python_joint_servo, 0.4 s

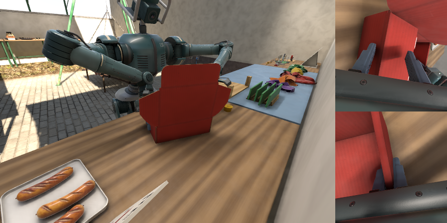R joints 107 41 -125 135 -127 77 -62, 397 -179 29, 48 -15 -87, -28 -96 1, 9. L joints 99 49 -110 116 -91 26 -118, 467 48 100, 31 -69 -65, -22 -72 66, 57. Torso joints 327. Base. Camera 874 -466 398, -70 55 -46, 60 80 3
right.servo_j([1.860, 0.712, -2.181, 2.358, -2.220, 1.343, -1.076])
right.gripper.move(0.009)
left.servo_j([1.734, 0.850, -1.927, 2.025, -1.595, 0.454, -2.064])
left.gripper.move(0.057)
torso.move(0.327)
base.move(0.000, 0.000, 0.000)

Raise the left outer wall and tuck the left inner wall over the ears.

right.servo_j([1.849, 0.702, -2.188, 2.356, -2.242, 1.350, -1.058])
right.gripper.move(0.000)
left.servo_j([1.784, 0.763, -1.962, 2.047, -1.835, 0.587, -1.851])
left.gripper.move(0.052)
